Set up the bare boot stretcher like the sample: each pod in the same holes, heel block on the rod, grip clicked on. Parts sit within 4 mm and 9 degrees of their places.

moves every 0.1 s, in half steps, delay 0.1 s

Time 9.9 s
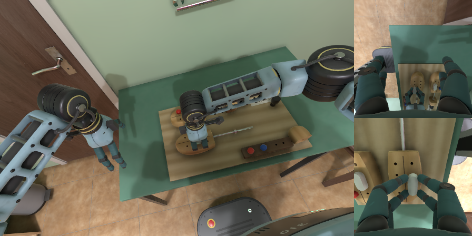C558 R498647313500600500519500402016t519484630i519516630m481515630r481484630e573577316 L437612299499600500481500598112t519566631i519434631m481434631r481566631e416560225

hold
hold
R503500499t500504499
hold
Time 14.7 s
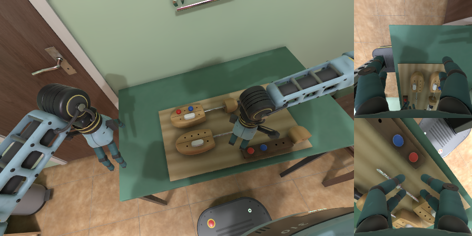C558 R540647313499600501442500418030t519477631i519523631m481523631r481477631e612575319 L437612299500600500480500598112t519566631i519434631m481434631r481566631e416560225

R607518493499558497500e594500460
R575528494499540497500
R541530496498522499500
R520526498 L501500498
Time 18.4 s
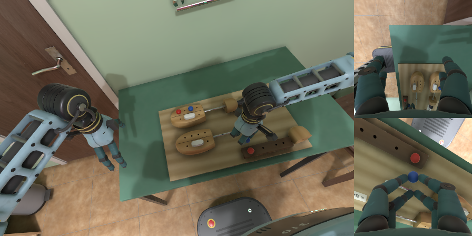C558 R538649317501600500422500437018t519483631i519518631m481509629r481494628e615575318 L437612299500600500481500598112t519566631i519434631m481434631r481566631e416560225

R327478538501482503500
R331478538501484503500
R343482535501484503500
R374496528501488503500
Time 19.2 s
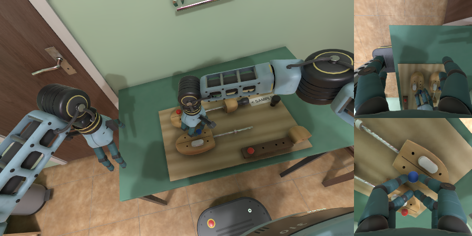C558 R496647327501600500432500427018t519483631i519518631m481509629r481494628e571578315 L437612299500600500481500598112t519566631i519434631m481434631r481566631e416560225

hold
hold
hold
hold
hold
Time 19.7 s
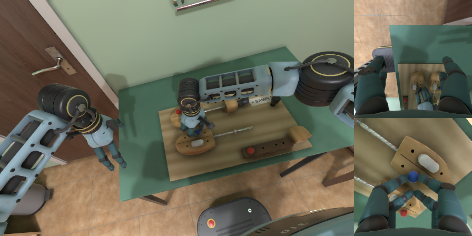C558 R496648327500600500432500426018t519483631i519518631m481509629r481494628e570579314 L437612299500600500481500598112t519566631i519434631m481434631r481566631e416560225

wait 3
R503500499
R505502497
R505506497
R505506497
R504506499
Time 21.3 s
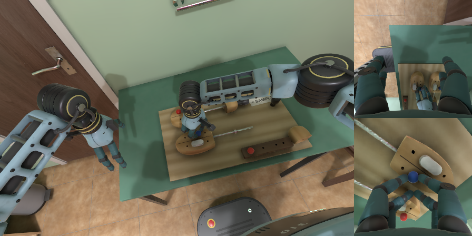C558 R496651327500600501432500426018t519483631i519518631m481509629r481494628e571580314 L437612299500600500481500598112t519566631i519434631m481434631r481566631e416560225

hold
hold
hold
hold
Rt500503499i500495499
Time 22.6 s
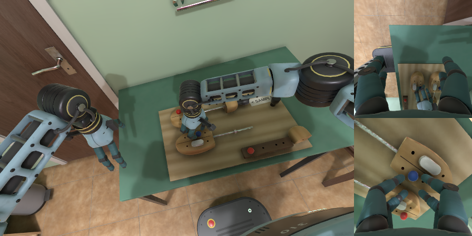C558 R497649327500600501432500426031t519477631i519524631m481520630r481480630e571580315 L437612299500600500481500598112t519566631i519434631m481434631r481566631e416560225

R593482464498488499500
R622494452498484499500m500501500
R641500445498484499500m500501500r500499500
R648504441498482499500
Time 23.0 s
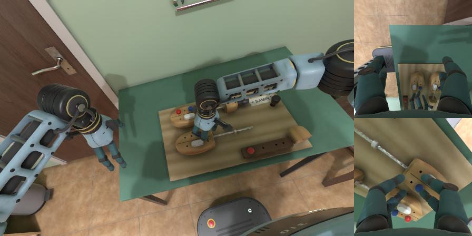C558 R510646322499600501437500422030t519477631i519523631m481522631r481478631e583577319 L437612299500600500481500598112t519566631i519434631m481434631r481566631e416560225

R649506439499482497500
R644506440499482497500
R632508445499484497500
R603516457498486499500
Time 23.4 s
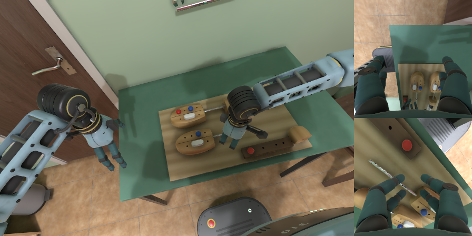C558 R533647313499600501445500417030t519477631i519523631m481523631r481477631e605575320 L437612299500600500481500598112t519566631i519434631m481434631r481566631e416560225

R570528469e557502486
R539530483
R519526491499498497500
hold
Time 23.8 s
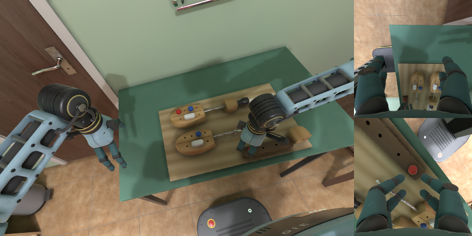C558 R544651308499600500449500414030t519477631i519523631m481523631r481477631e617575318 L437612299500600500481500598112t519566631i519434631m481434631r481566631e416560225

hold
hold
hold
R501514498
R501526498
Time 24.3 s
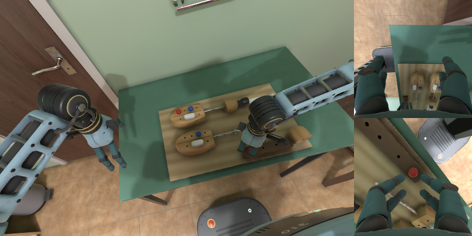C558 R544652308500600500449500414030t519477631i519523631m481523631r481477631e617576318 L437612299500600500481500598112t519566631i519434631m481434631r481566631e416560225

R501536498
R503536499
R503528499
R503520499
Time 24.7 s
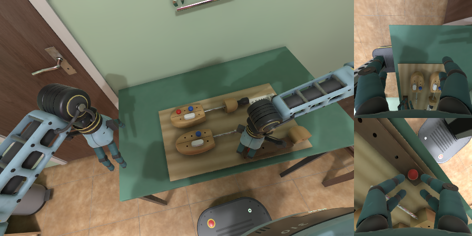C558 R544657308500600500449500414030t519477631i519523631m481523631r481477631e616578318 L437612299500600500481500598112t519566631i519434631m481434631r481566631e416560225

hold
hold
hold
Rt500505500i500495500m500496500r500505500
hold
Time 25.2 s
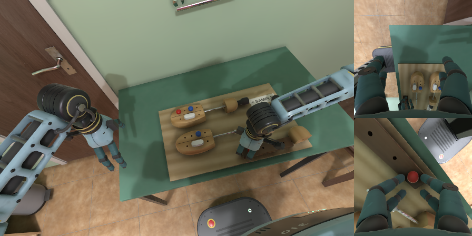C558 R544659308500600500449500414030t519477631i519523631m481523631r481477631e616579318 L437612299500600500481500598112t519566631i519434631m481434631r481566631e416560225

Rt500505500i500495500m500496500r500505500
R502502501t500505500i500494500m500496500r500505500
Rt500505500m500496500r500504500
Rt500499500i500495500m500496500
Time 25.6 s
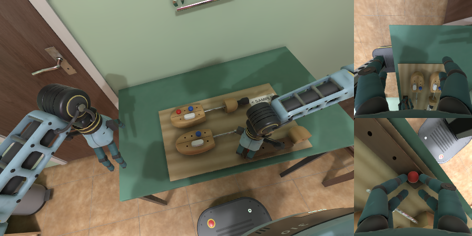C558 R544659308500600500449500414021t519482631i519519631m481518631r481483631e616580318 L437612299500600500481500598112t519566631i519434631m481434631r481566631e416560225

Rt500503499i500495498m500498499r500503499
Rt500506497i500490496m500494497r500507497
Rm500495498
R503496499t500507498i500491497m500495498
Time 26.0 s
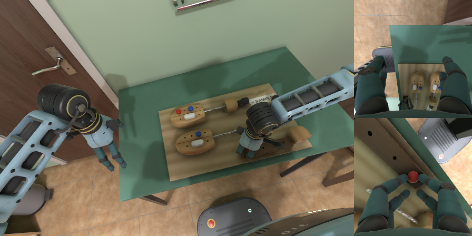C558 R544659308500600500449500414019t519483631i519518631m481514630r481487630e616580318 L437612299500600500481500598112t519566631i519434631m481434631r481566631e416560225

R503488499
R503478499t500506499
R498466499m500499500
R480454502500492500500
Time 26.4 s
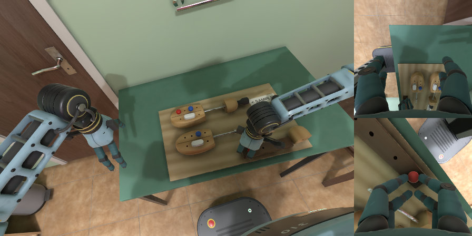C558 R544658308500600500449500414018t519484631i519518631m481510628r481491628e616579318 L437612299500600500481500598112t519566631i519434631m481434631r481566631e416560225

R456446507500482500500
R412450514500464500500
R371458523500450500500
R341464528500440500500
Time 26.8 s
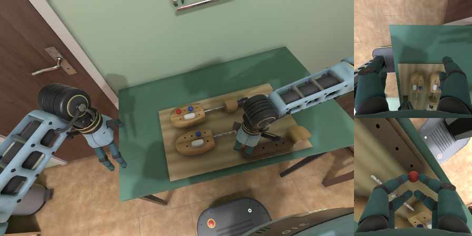C558 R538651309500600500456500410018t519484631i519518631m481509628r481492628e612576319 L437612299500600500481500598112t519566631i519434631m481434631r481566631e416560225

R327468530500434500500
R322470528501432503500
R323470529501432503500
R326474528501432504500
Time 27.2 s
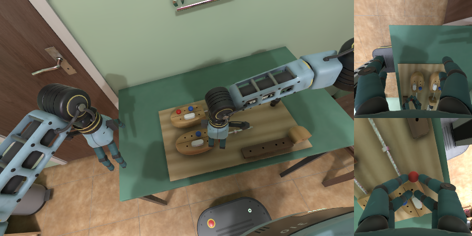C558 R513646314501600499488500401018t519484631i519518631m481509628r481492628e587576320 L437612299500600500481500598112t519566631i519434631m481434631r481566631e416560225

R337480527501436503500
R374504522501450503500
R417526512503466503500
R458534506
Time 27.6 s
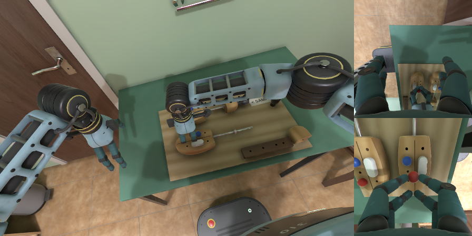C558 R487643319501600499522499402018t519484631i519518631m481509628r481492628e562577310 L437612299500600500481500598112t519566631i519434631m481434631r481566631e416560225

R484530503
hold
hold
hold
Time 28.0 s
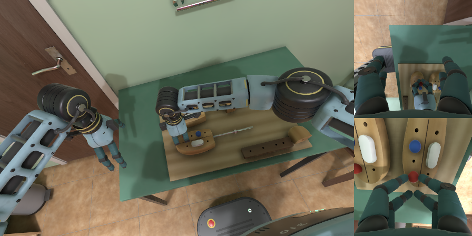C558 R481648320500600500529500404018t519484631i519518631m481509628r481492628e556580306 L437612299500600500481500598112t519566631i519434631m481434631r481566631e416560225

hold
R503500499
hold
hold
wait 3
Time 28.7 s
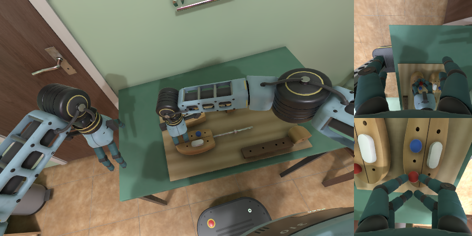C558 R481648320500600500529500404018t519484631i519518631m481509628r481492628e556580306 L437612299500600500481500598112t519566631i519434631m481434631r481566631e416560225

R503500499
R504502499
R504506501
R504506501
R504506499
R503504499
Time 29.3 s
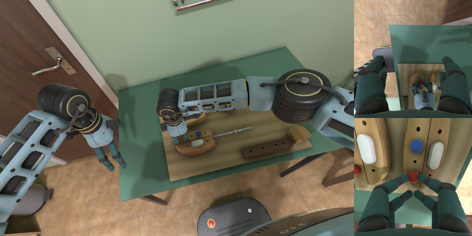C558 R481649320500600500529500404018t519484631i519518631m481509628r481492628e556580306 L437612299500600500481500598112t519566631i519434631m481434631r481566631e416560225

R503504497
R503504499
R503506499
R503508499
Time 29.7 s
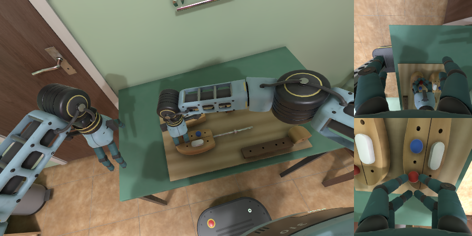C558 R481650320500600500529500404018t519484631i519518631m481509628r481492628e556581305 L437612299500600500481500598112t519566631i519434631m481434631r481566631e416560225

R503508499
R503510499
R503508499
hold
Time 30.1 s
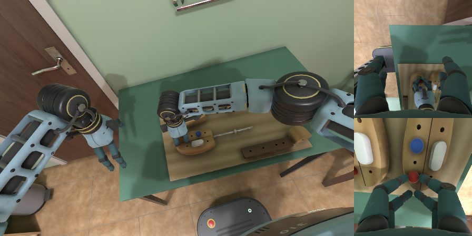C558 R481652320500600500529500404018t519484631i519518631m481509628r481492628e555582305 L437612299500600500481500598112t519566631i519434631m481434631r481566631e416560225

hold
hold
hold
Rt500503499i500495499 L510502501t500495500i500505500m500505500r500495500
R503496499t500499500i500499500 L518506503
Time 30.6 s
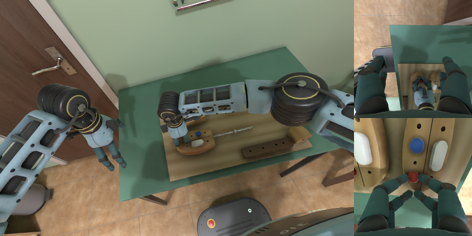C558 R481652320500600500529500404018t519484631i519518631m481509628r481492628e555582305 L437612299500600500481500598112t519566631i519434631m481434631r481566631e416560225

Rt500498500i500502500m500502500r500498500 L527512506t500495500i500505500m500505500r500495500
R503494499t500496500i500504500m500505500r500495500 L535518509t500496501i500507502m500507502r500493502
R504490499t500490500i500511500m500513502r500487502 L545524512t500487502i500520503m500520503r500480503
R505484497t500479500i500522500m500525503r500474503 L554528515t500500499i500500499m500500499r500500499
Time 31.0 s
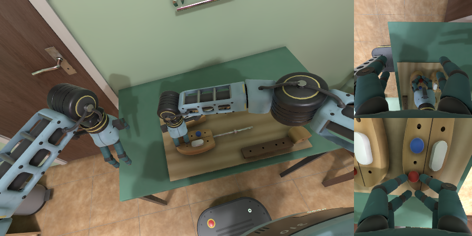C558 R481652320500600500529500404024t519481631i519521631m481512628r481489628e555582305 L441614300500600500481500598101t519559632i519441632m481441632r481559632e416559227

R518470497500496500500t500481500i500517500m500524503r500475503 L561532519t500503499i500495498m500495498
R534460498500488500500m500518501r500481501 L567534521
R574462498500472500500m500510500 L571538522i500495499m500495499r500505499
R613474500500456500500 L573538523e516488555
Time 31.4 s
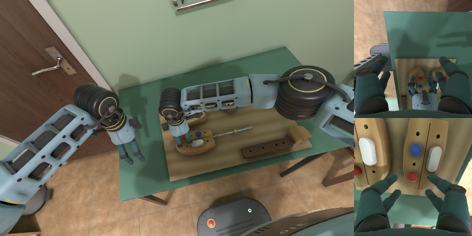C558 R484647320500600501533501405062t519461631i519539632m481536631r481464631e558580307 L450619303499600500480500598102t519560631i519441631m481441631r481559631e418558233

R647484498498442499500 L573538523e520488558
R666490497498436499500r500499500 L573538523e523490562
R676490494498432499500r500499500 L573538521e525494562
R678492494499430497500 L571538520
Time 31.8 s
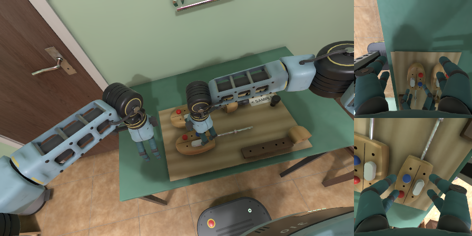C558 R505645320499600501558501419063t519460631i519539631m481539631r481461631e578576317 L461626307499600500480500598104t519560631i519440631m481440631r481560631e421556242

R678492494499430497500 L571538520
R678492494499430497500 L571538522
R678492494499430497500e667480474 L573538523
R678492494499430497500e667480455 L573538523
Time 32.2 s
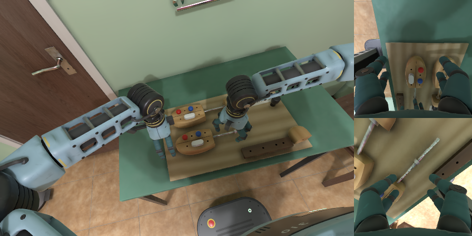C558 R532643320499600501584502446063t519460631i519539631m481539631r481461631e605573320 L472632311499600500480500598104t519560631i519440631m481440631r481560631e425556252

R676494494499430497500e659484438 L573538523
R676494494499430497500 L571538522
R676494494499430497500 L566536518
R673492495499430497500 L559534518
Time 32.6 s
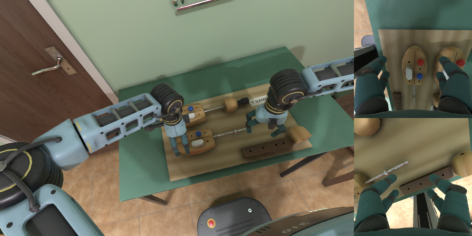C558 R560642320499600501598502481063t519460631i519540631m481539631r481461631e631570312 L483638314499600500480500598104t519560631i519440631m481440631r481560631e431558262

R669494494499432497500 L546534512
R659496495499436497500 L535534509
R627510495499450497500 L522530505
R590522494499464496500 L512526502
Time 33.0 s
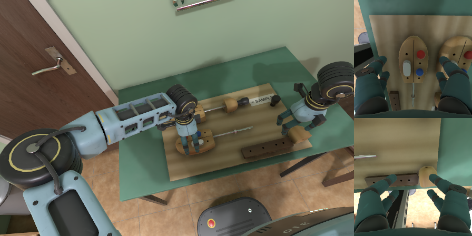C558 R585641319498600500599502516063t519460631i519540631m481539631r481461631e653571292 L491643317499600500480500598104t519560631i519440631m481440631r481560631e437560269

R551526497 L504522501
R523522499501490498500 L500518500
R509514499 L498512499
hold
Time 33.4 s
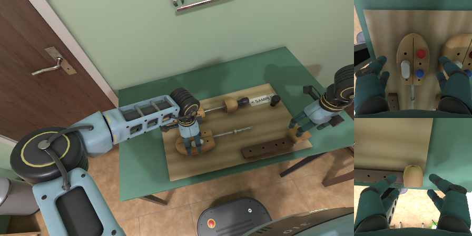C558 R594645319499600500596501528063t519460631i519540631m481539631r481461631e659573282 L492647317500600500481500598104t519560631i519440631m481440631r481560631e438562271

hold
hold
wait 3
R496498499
L499498497
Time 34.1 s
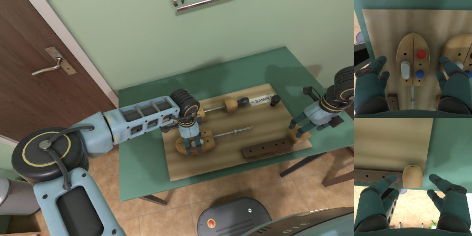C558 R594646319499600500596501528063t519460631i519540631m481539631r481461631e659573282 L492648317500600500481500598104t519560631i519440631m481440631r481560631e438563271

hold
R497498497
hold
hold
hold
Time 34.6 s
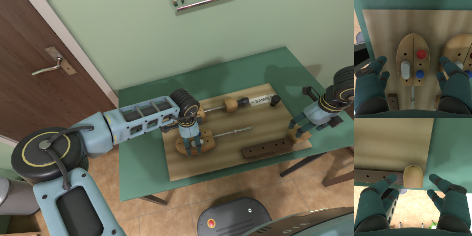C558 R594646319499600500596501528063t519460631i519540631m481539631r481461631e659573282 L492647317500600500481500598104t519560631i519440631m481440631r481560631e438563271

R499510497 L498512499
R499522497 L498524499
R501540498 L499542497
R501550498 L499550497e511520512
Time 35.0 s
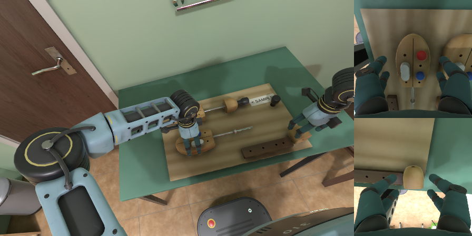C558 R594648319500600500596500528063t519460631i519540631m481539631r481461631e659573283 L491650317500600500480500598104t519560631i519440631m481440631r481560631e439563271

R499550497 L499550497
R499544497 L499544497
R499532497 L499532497
R499522497 L499522497
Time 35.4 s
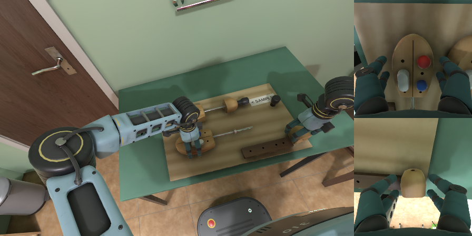C558 R594655319500600500596501528063t519460631i519540631m481539631r481461631e658575285 L491657317500600500480500598104t519560631i519440631m481440631r481560631e440566273

L499514497
hold
hold
hold
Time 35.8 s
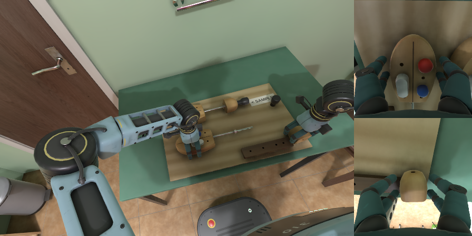C558 R594658319499600500596501528063t519460631i519540631m481539631r481461631e657575286 L491660317500600500481500598104t519560631i519440631m481440631r481560631e440568273

hold
Rt500512500i500488500m500488500r500512500 Lt500488500i500512500m500512500r500488500
hold
Rt500507500i500493500m500493500r500507500 Lt500489500i500511500m500511500r500488500
Rt500498499i500498499m500495499r500504499 Lt500498500i500501500m500502500r500498500
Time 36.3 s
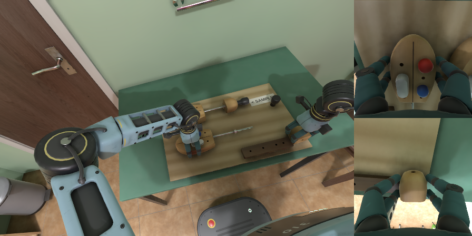C558 R594658319499600500596501528046t519469632i519532632m481534632r481466631e657575286 L491660317500600500481500598084t519550631i519449631m481448631r481552631e440568273

Rt500504498i500489497m500485497r500515497 Lt500498500i500505501m500508501r500492501
Rt500512497i500480495m500476494r500524494 Lt500491500i500516501m500519501r500482501
Ri500480495m500476494r500525494 Lt500484500i500526500m500529500r500472500
Lr500472500
R499496497
